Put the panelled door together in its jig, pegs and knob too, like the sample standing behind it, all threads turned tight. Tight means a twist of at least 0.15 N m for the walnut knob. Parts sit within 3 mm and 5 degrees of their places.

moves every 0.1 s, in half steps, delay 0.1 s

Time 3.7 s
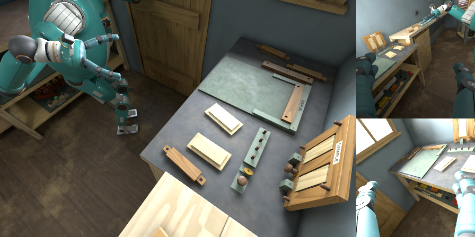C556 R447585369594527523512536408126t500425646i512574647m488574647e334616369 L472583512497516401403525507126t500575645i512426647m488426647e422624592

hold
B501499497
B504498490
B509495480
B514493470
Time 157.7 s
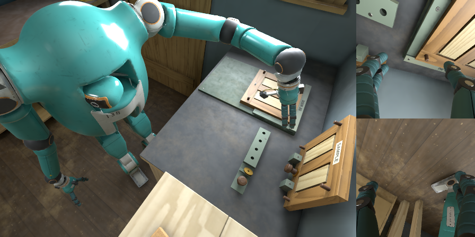C556 R348776302520597487487516598126t500425646i512574647m488574647e358650327 L601629344541591492521499598110t500565648i512437650m488438650e550592417

Lt500506498
Lm500498499
L496502499t500496500i500504500m500504500
L481502488495492509500t500488500i500512500m500512500
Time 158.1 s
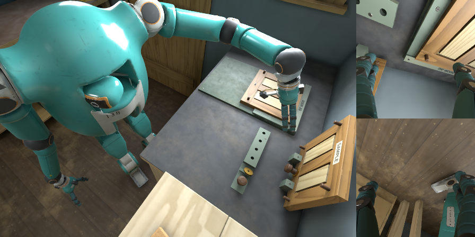C556 R348776302520597487487516598126t500425646i512574647m488574647e358650327 L601629344541591492521499598126t500573646i512427647m488427647e550592417

L462502473488482516500t500488500i500511500
L443504455481472526500t500490499i500510499m500510499
L430504443477466533500t500494499i500511499m500510499
L426504436477462536500t500495500i500511500m500510500
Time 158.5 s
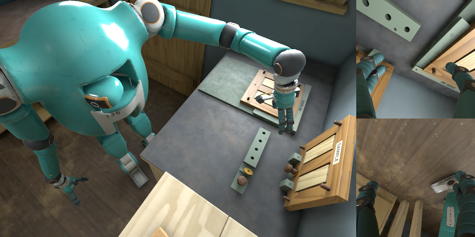C556 R348776302520597487487516598126t500425646i512574647m488574647e358650327 L591630337529595487505512599103t500560646i512440647m488440647e550594413

L428504430477460539500t500495500i500512500m500511500
L434506427479458543500t500494500i500513497m500512498
L439506424482458543500t500492500i500512493m500511495
L445506430486458544500t500492500i500513487m500512489
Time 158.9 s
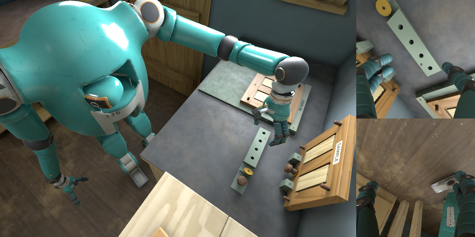C556 R348776302520597487487516598126t500425646i512574647m488574647e358650327 L573631320502597475465524590078t500553646i512458643m488457645e547603399

L451506435486458547500t500491499i500512487m500513486
L458510442489458547500t500491495i500504493m500510489
L466516443492462544500t500491491i500503496m500503494
L477534440494474530500t500491488i500502498m500501498
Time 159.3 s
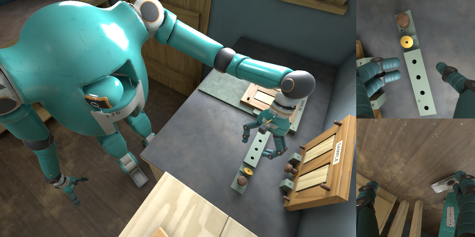C556 R348776302520597487487516598126t500425646i512574647m488574647e358650327 L564632308481592466435514575056t500542643i512468632m488470632e545606390

L487552438496488516500t500489491i500501499m500502499
L495550449t500489499i500505498m500507498
L499536466500498500500t500501501i500501500m500501500
L499518483t500501496
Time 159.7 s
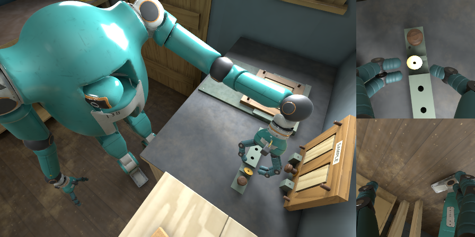C556 R348776302520597487487516598126t500425646i512574647m488574647e358650327 L561642295474589462428508569040t500530635i512472630m488474630e540610380

Lt500501495m500497501
Lt500499498i500502499m500501499
L501500501t500493499i500507498m500507498
Lt500501500i500501500m500501500
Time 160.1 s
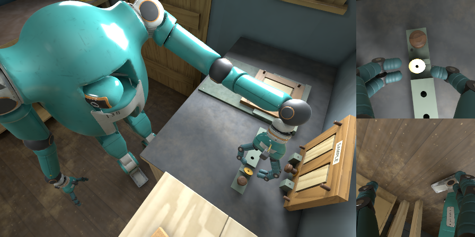C556 R348776302520597487487516598126t500425646i512574647m488574647e358650327 L561643295474589462428508568040t500530631i512473630m488473629e540610379

Lt500501499i500497501m500497501
L500508500t500502499i500496501
L500524500501500499500
L500534500503500497500
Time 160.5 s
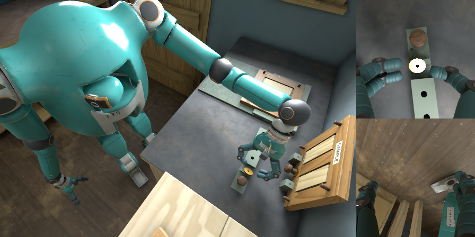C556 R348776302520597487487516598126t500425646i512574647m488574647e358650327 L561644295474589462428508568042t500531630i512472630m488471630e540610379

L500528500
L500518500
hold
hold
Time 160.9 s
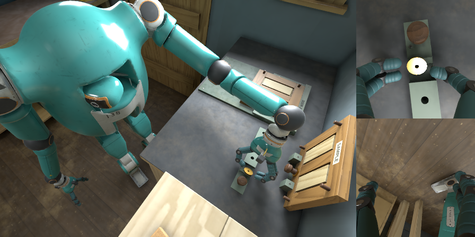C556 R348776302520597487487516598126t500425646i512574647m488574647e358650327 L561650295475590463428508569042t500530629i512471630m488471630e539612379

hold
L499502501t500493500i500505500m500505500
hold
Lt500494500m500505500
Li500505500m500505500
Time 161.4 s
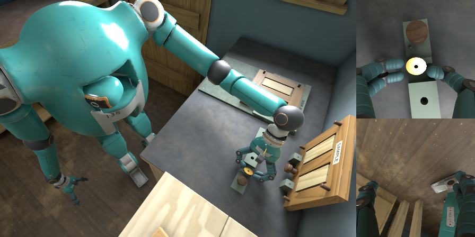C556 R348776302520597487487516598126t500425646i512574647m488574647e358650327 L561650295475590463428508568033t500525629i512475630m488475630e538612379

Li500505500m500505500
Lt500499500m500505500
Lt500498500i500505500m500505500
Lt500497500i500504500m500505500
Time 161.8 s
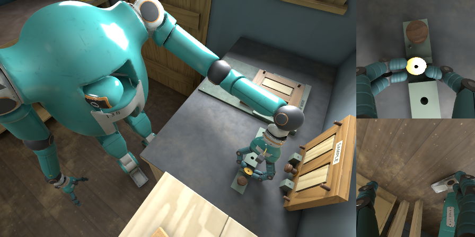C556 R348776302520597487487516598126t500425646i512574647m488574647e358650327 L561650295475590463428508568026t500523629i512480630m488480630e538612379

Lt500501500i500500501m500505500
Lm500505501
Lt500499499i500501499m500501500
Lt500496499i500503499m500501499
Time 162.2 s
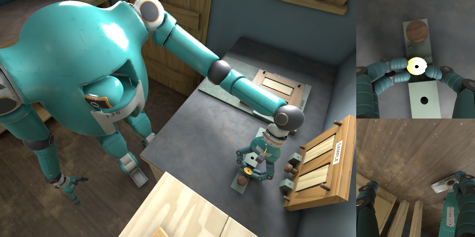C556 R348776302520597487487516598126t500425646i512574647m488574647e358650327 L561650295475590463428508568023t500523630i512481631m488485631e538612379

Lt500495498
Lt500496499
Lm500502498
Lt500496498i500504498
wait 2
L499478499
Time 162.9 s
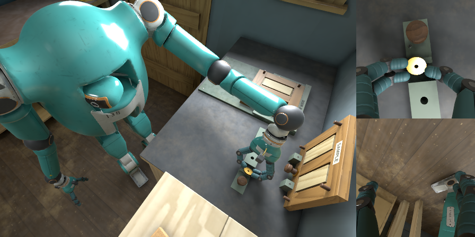C556 R348776302520597487487516598126t500425646i512574647m488574647e358650327 L561650295475590463428508569023t500522630i512481631m488484630e538612379

L500454503
L506438520503494500500
L511438543507486501500t500495498m500503499
L518458569510476501500i500505498
